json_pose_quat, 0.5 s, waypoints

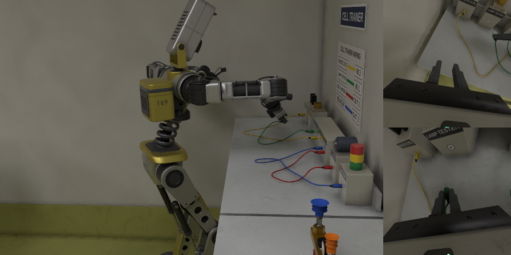R 576 -12 69, 64 30 -71, -2 -92 -40, 12. L 437 286 151, 68 -24 -69, -34 -94 0, 28. Base. Camera -529 -1664 600, 33 90 -27, 93 -36 -5
{"right": {"position": [0.576, -0.012, 0.069], "rotation": [0.190, -0.922, 0.080, -0.328], "gripper": 0.012}, "left": {"position": [0.437, 0.286, 0.151], "rotation": [0.067, 0.907, -0.159, 0.385], "gripper": 0.028}, "base": [0.000, 0.000, 0.000]}

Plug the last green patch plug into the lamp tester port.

{"right": {"position": [0.630, -0.002, 0.062], "rotation": [0.157, -0.882, 0.260, -0.361], "gripper": 0.000}, "left": {"position": [0.438, 0.286, 0.152], "rotation": [0.067, 0.906, -0.159, 0.386]}}
